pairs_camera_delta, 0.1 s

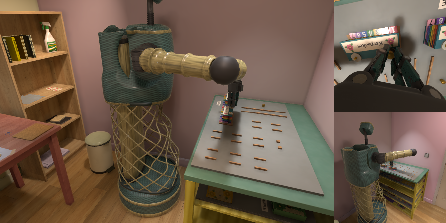R 425 -55 1341, 0 90 43, 70 -30 65, 16. Base. Camera 632, 0 -90 -43

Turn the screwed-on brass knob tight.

position x=+0 y=+0 z=+0 rotation rx=-0.1 ry=+22.6 rz=+10.8 grip=-9 | base forward=+0 left=+0 turn_left=+0.0
